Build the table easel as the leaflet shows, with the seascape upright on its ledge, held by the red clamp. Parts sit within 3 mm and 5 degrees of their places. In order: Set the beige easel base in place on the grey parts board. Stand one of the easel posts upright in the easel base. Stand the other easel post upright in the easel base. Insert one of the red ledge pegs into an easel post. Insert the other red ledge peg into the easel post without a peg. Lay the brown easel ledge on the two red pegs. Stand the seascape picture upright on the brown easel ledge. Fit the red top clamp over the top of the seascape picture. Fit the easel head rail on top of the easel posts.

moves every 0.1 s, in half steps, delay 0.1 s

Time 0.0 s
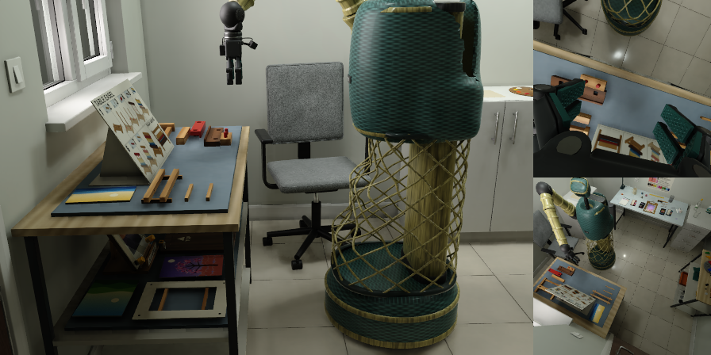C519 R473574734500600500503500400112e541441798

hold
B500500502
B500500508
B500500516
B501500524
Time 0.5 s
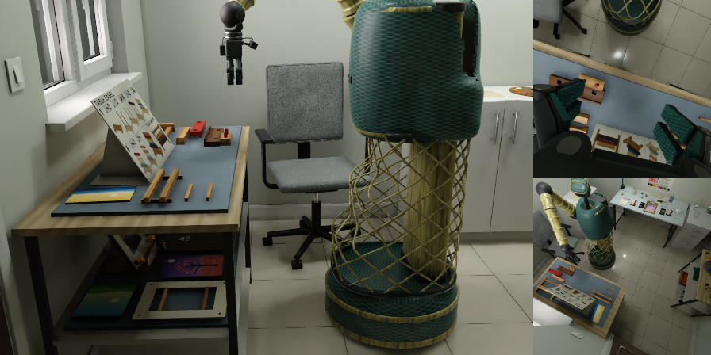C519 R473574730500600499505499400112e540441796

R499500497 B501500531
R499500497 B501500538
B501500545
B501500552
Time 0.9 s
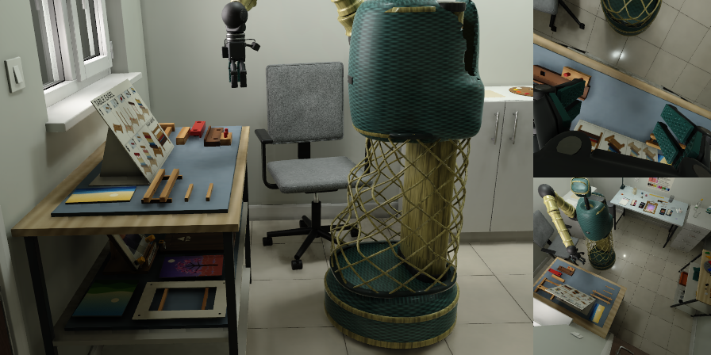C519 R478574713500600499517499401112e536441786

R501500498 B501500558
B501500563
R501500498 B501500568
B502500572
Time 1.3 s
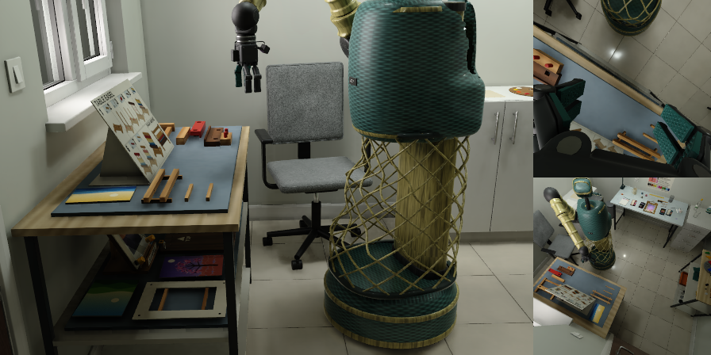C519 R490574685500600500535500406112e533441768

R501500498 B502500575
R501500498 B502500578
B502500581
B502500583
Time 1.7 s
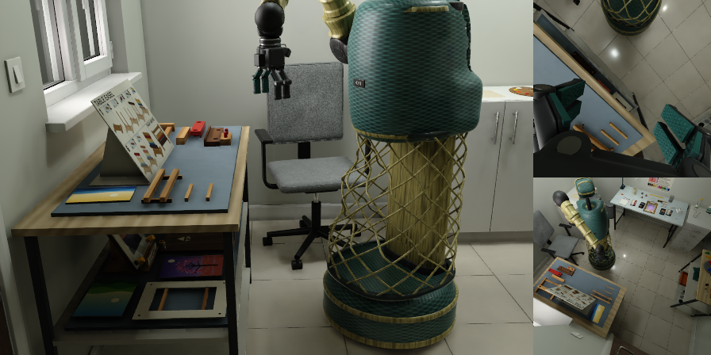C519 R512574654500600500556500417112e534441745

B501500583
B501500582
B502500581
B502500580
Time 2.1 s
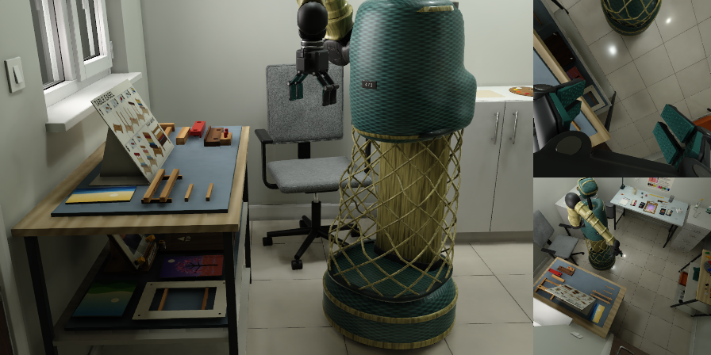C519 R542574628500600500575500434112e541441722

B502500578
B502500574
B502500570
B501500566
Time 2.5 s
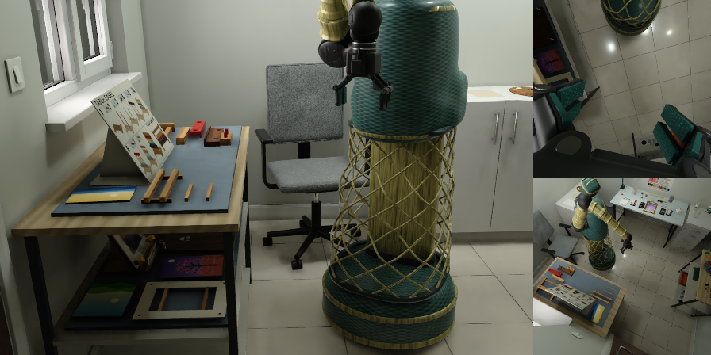C519 R574574611500600500588500453112e552441703

B501500561
B501500555
R499500502 B501500549
R497500501 B501500543
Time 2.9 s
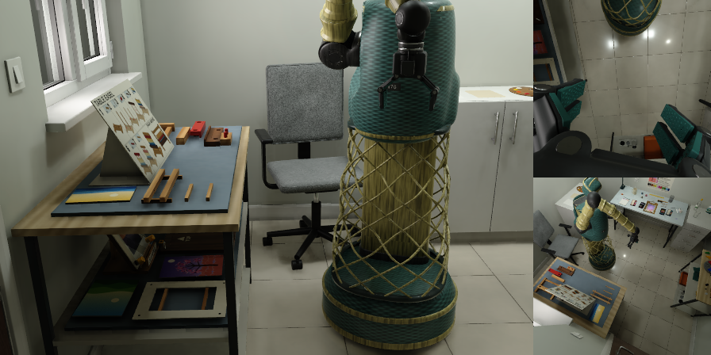C519 R601574604500600500595500468112e564441691

B501500536
B501500528
R499500502 B501500520
B500500512
